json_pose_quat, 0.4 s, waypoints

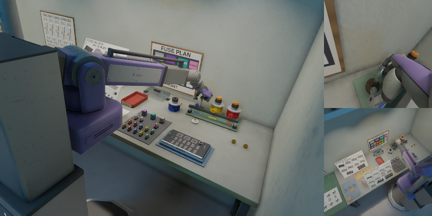R 767 -219 79, 27 21 -94, 61 -79 0, 32, tips 15 12 110, 15 83 111, 7 36 86, -8 32 78, -18 32 71. Base. Camera -396 -541 656, 77 40 -49, 50 -86 10
{"arm": {"position": [0.767, -0.219, 0.079], "rotation": [0.057, -0.932, -0.319, -0.163], "gripper": 0.032, "thumb": [0.015, 0.012, 0.110], "index": [0.015, 0.083, 0.111], "middle": [0.007, 0.036, 0.086], "ring": [-0.008, 0.032, 0.078], "little": [-0.018, 0.032, 0.071]}, "base": [0.000, 0.000, 0.000]}

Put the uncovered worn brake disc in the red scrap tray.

{"arm": {"position": [0.766, -0.219, 0.014], "rotation": [0.056, -0.932, -0.319, -0.163], "gripper": 0.034, "thumb": [0.015, 0.011, 0.110], "little": [-0.018, 0.033, 0.071]}}
